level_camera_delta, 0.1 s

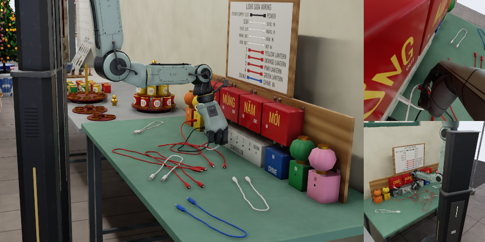R 144 505 1787, 6 89 46, 34 41 -84, 0, tips 23 43 129, 25 65 132, 8 53 80, -13 50 71. Base. Camera 546, 0 23 97, 100 -2 0

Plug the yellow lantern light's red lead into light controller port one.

R505502500499500499501t502517491i503483489m500501499r500500499 B500500500
